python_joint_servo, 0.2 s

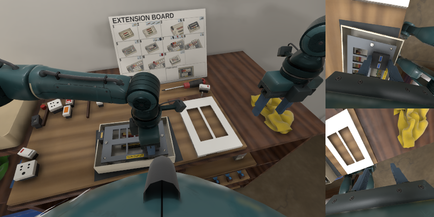R joints 77 67 -72 116 88 -99 43, 399 -300 162, 0 -1 -100, 9 -100 1, 60. L joints 82 24 -95 116 80 -85 11, 342 35 78, 1 -1 -100, -99 -13 0, 44. Torso joints 378. Base. Head 0 49. Camera 107 0 503, 66 0 -75, 0 -100 0
right.servo_j([1.351, 1.170, -1.252, 2.026, 1.542, -1.719, 0.753])
right.gripper.move(0.060)
left.servo_j([1.437, 0.414, -1.662, 2.031, 1.390, -1.491, 0.193])
left.gripper.move(0.044)
torso.move(0.378)
base.move(0.000, 0.000, 0.000)
head.move(-0.004, 0.851)

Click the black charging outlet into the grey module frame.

right.servo_j([1.350, 1.170, -1.252, 2.026, 1.542, -1.719, 0.753])
left.servo_j([1.437, 0.411, -1.663, 2.031, 1.390, -1.495, 0.196])
left.gripper.move(0.059)
head.move(-0.005, 0.851)
